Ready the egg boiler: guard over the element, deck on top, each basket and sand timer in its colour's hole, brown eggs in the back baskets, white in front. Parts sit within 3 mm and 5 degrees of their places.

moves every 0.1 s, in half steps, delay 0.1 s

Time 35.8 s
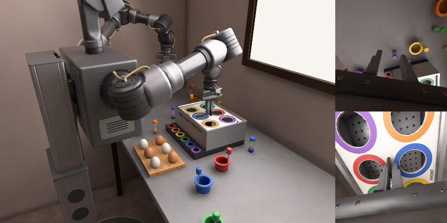C525 R548632523500600500410500456018e547539465 L496605596500600500600500493040e437518600

hold
hold
hold
R500486498
R500466498
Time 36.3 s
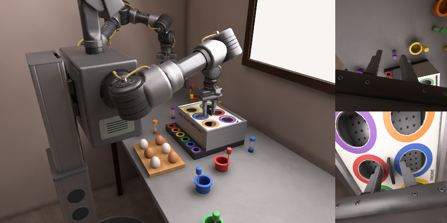C525 R548631523500600500410500456040e547539465 L496605596500600500600500493040e437518600

R505446495
R515438490
R532450473
R555478455e520478458
R573502439
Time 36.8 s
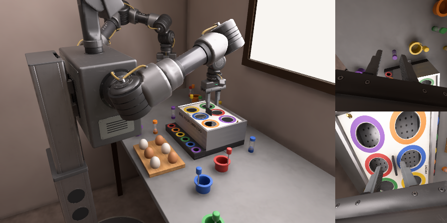C525 R556619516500600500410500456040e549531459 L496604596500600500600500493040e437518600

R582516434
R584520432
R584520432
R584520432
R584520432e521508454
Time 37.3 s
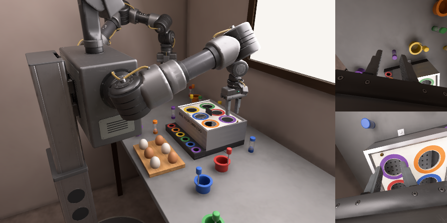C525 R576624501500600500410500456040e557534445 L496605596500600500600500493040e437518600

R582522434
R577528439e521528464
R561538450e522544472
R536546470
R516538487
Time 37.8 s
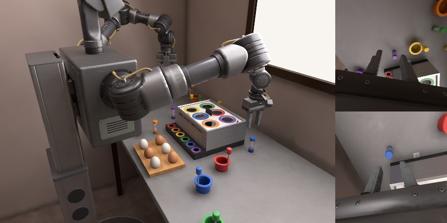C525 R592632487500600500410500456040e562541437 L496605596500600500600500493040e437518600

R505520495
hold
hold
hold
R498520500500500500495
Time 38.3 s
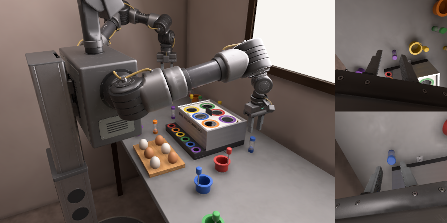C525 R593635486500600500410500456040e562543437 L496604596500600500600500493040e437518600

R496542501
R498558500
R500558500
R500548500
R498534500
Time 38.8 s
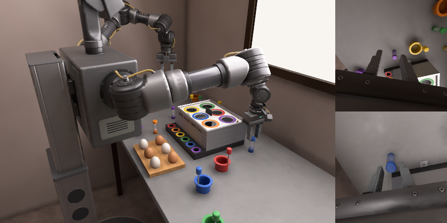C525 R593648486500600500410500456035e563551438 L496605596500600500600500493040e437518600

R498516500
R500506500
hold
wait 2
R500498500500500500497
hold
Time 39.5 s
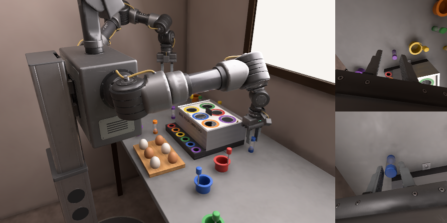C525 R593650487500600500410500456032e564553439 L496605596500600500600500493040e437518600

hold
R500500500500500500497
hold
R500500498500500500497
hold
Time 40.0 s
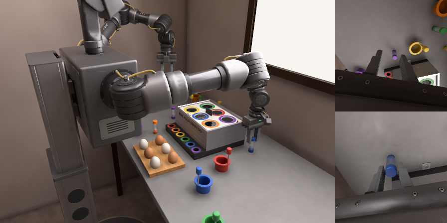C525 R593650486500600500410500456026e564553439 L496605596500600500600500493040e437518600

R500500500500500500497
hold
R500500500500500500497
hold
R500500500500500500497
R498488500
R498466500
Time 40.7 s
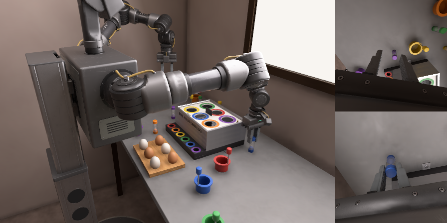C525 R593649487500600500410500456023e563553439 L496605596500600500600500493040e437518600

R490438500500494500500
R476414500500484500500e493430481
R460402502500474500500
R448400502500466500500
R438406502500462500500
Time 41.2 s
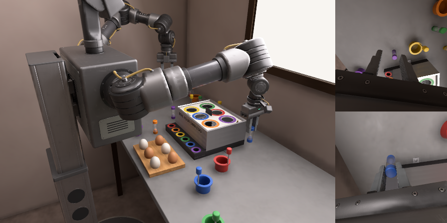C525 R587631487501600500416500445023e562537434 L496604596500600500600500493040e437518600

R434410503500458500500
R426424504500452502500
R412444504498442502500e476442490
R397466505498434500500e477452496
R390484506498430500500e482464503
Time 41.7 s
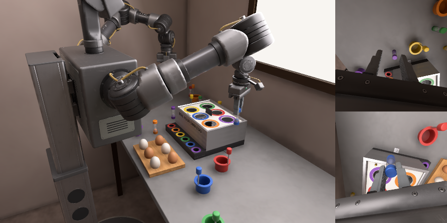C525 R567612488501600500448500415023e556521430 L496605596500600500600500493040e437518600

R388496506500428502500e484474511
R388498506500426502500
R389500504500428502500
R390504506500430500500
R402524506500438500500
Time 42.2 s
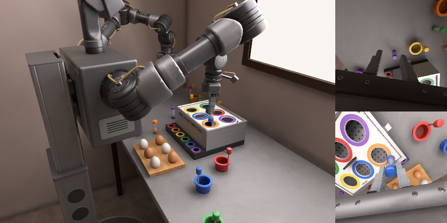C525 R539611489501600500509500400023e552515435 L496605596500600500600500493040e437518600

R424552504498450500500
R448580502498466502500
R468600501500478502500e513566553
R484596501500488502500e515566542
R492578501
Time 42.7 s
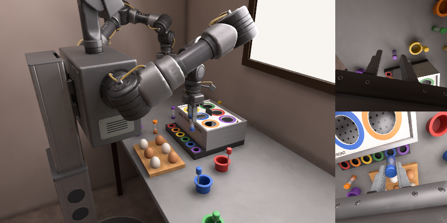C525 R523631490500600500543500410023e553527448 L496605596500600500600500493040e437518600

R496548501
R498522498
R500504500
hold
hold
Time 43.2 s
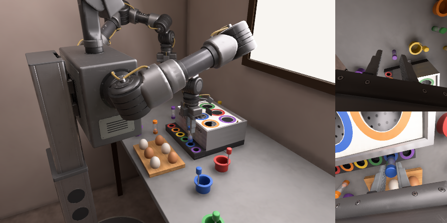C525 R523637490500600500544500410023e554532450 L496605596500600500600500493040e437518600

R502514500
R502530502
R502538502
R500538500
R500530500502500500500
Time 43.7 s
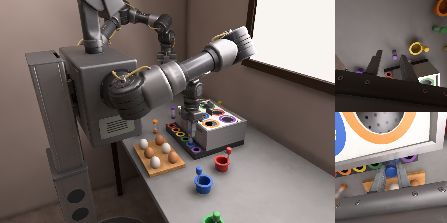C525 R523645490500600500544500410023e555538452 L496605596500600500600500493040e437518600

R500522498
R500510500
R500504500
hold
hold
R500500498500500500510 L528508499506516499495
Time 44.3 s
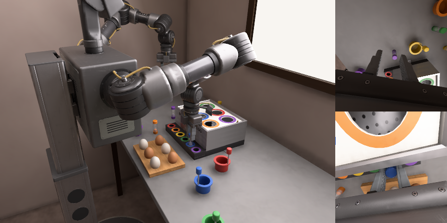C525 R523647490500600500544500410023e556541452 L496605596500600500600500493040e437518600

R500496498 L561518498512534498500
R502476498 L592528495518552497500
R505452495 L609532495521560494500e588524465
R513428482e496434460 L614534494521566491500e580534469
R524418464 L612534494520566487500e567544477
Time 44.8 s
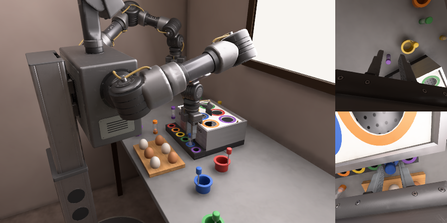C525 R525638488500600501544500410033e555533448 L519611595507599513587500451035e456522592

R539422441 L616532493519566483500e558544480
R551434425 L618532491517566481500
R559442415 L622532488515566481500
R559444415 L621532486513566480500
R557444416 L621532486510566476500e535560492
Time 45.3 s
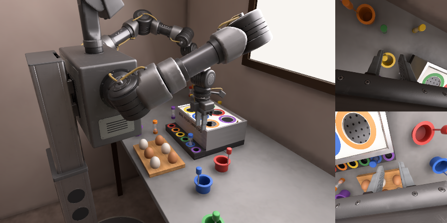C525 R537621470500600501544501410033e558520420 L549620593530594516546500411035e469533586

R556444418 L615532487508566474500
R558442418e479474386 L612538488504564475500
R556444420e475476395 L601542488502558477500e538580482
R548454431 L571548490501540484500e530576485
R534468450 L538548496500522490500e517560491
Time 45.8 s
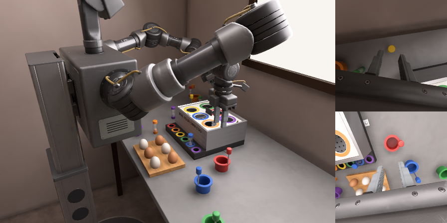C525 R550608451500600501544501410033e553515392 L573629590550587500499500400035e479551582

R520482474 L514532500
R505492493
L500500502
hold
hold
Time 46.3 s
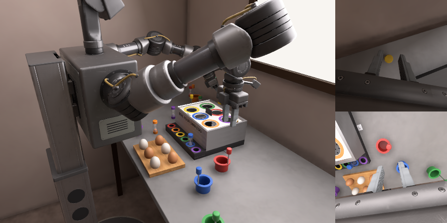C525 R554604447500600500544500410033e552515388 L576635590553585497493500400035e480556582

L500520500
L498540502
L496556503
L501556504
L500550500
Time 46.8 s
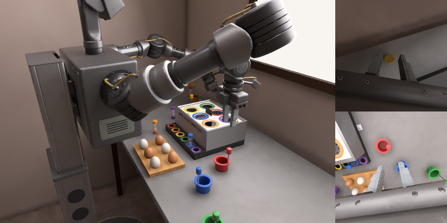C525 R554605447500600500544500410033e552515388 L576645590552585497493500400035e481563581

L500534500
L500516498500502498500
hold
L498498500500500500500
hold
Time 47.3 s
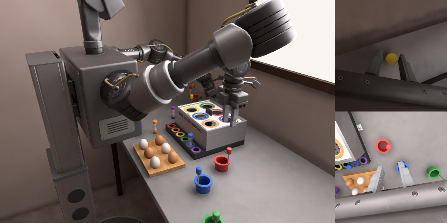C525 R554605447500600500544500410033e552515388 L576649590553585496492500400035e481566580

L500500500
L500500500500500500497
hold
hold
L500500500500500500497
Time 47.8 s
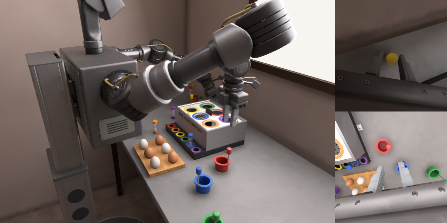C525 R554605447500600500544500410033e552515388 L576649590553585496493500400032e481566580

hold
L500500500500500500497
hold
L500498500500500500497
hold
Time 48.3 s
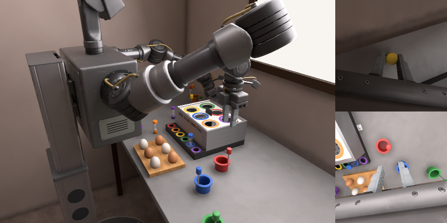C525 R554605447500600500544500410033e552515388 L576649590553585496493500400023e481566580

L500500500500500500497
hold
L500500500500500500497
L498486498
L498464498
L492436491
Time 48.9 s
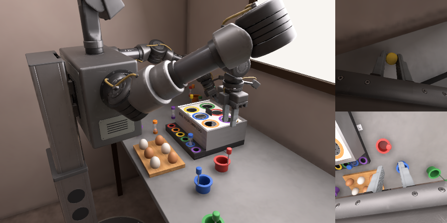C525 R554605447500600500544500410033e552515388 L576646590553585496493500400023e481564581

L480416475
L467404461
L459404450
L455410445
L452412441
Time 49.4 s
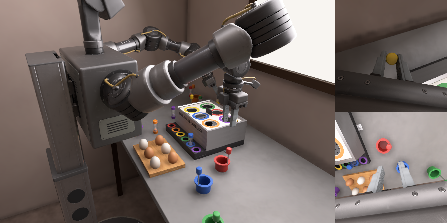C525 R554605447500600500544500410033e552515388 L569626581553585497493500400023e472544588

L447424436
L439444425e467442509
L432468416e473454506
L429484410e480462501
L429496410
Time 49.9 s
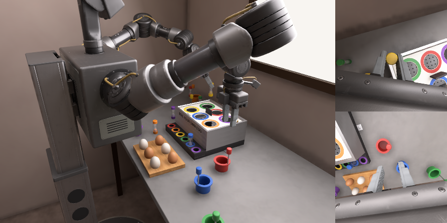C525 R554605447500600500544500410033e552515388 L552611560553585496493500400023e464531590

L429498410
L428500408
L426498409
L429498410e519468465
L426498409e525460451
